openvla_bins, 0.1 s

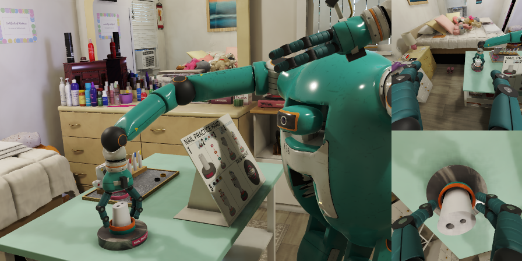R -217 252 1166, 4 97 22, 78 -17 61, 73, tips 0 -46 146, 12 43 146, -12 44 146. L 163 -123 736, -88 35 32, 31 -9 95, 126, tips 0 75 145, 12 -74 147, -12 -74 147. Base. Camera 564, -5 -97 -23

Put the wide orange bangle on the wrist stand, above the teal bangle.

127 114 125 128 131 129 164 128 128 128 128 129 128 128 129 128 128 128 128 128 128 128 255 128 128 128 128 128 128 128 128 128 128 128 128
